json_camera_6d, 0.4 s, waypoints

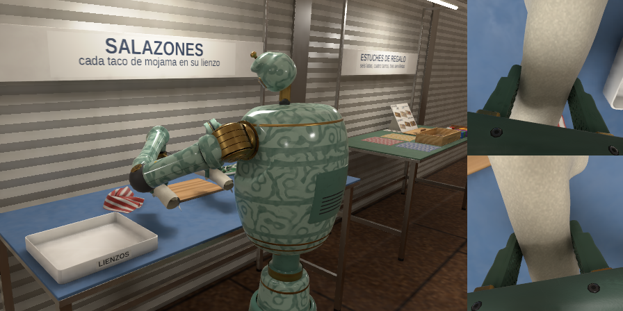R -95 83 1774, -2 97 23, 79 -13 60, 50. L -299 132 1549, -3 97 24, -79 13 -61, 50. Base. Camera 643, 2 -97 -24
{"right": {"position": [-0.095, 0.083, 1.774], "rotation": [-0.612, -0.197, 0.766, 0.791, -0.126, 0.599], "gripper": 0.050}, "left": {"position": [-0.299, 0.132, 1.549], "rotation": [0.617, 0.207, -0.759, -0.786, 0.125, -0.605], "gripper": 0.050}, "base": [0.000, 0.000, 0.000]}

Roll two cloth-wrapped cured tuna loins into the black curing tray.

{"right": {"position": [-0.096, 0.082, 1.773], "rotation": [-0.611, -0.198, 0.766, 0.791, -0.127, 0.599], "gripper": 0.046}, "left": {"position": [-0.300, 0.132, 1.548], "rotation": [0.616, 0.207, -0.760, -0.787, 0.127, -0.603], "gripper": 0.046}, "base": [0.000, -0.005, 0.000]}
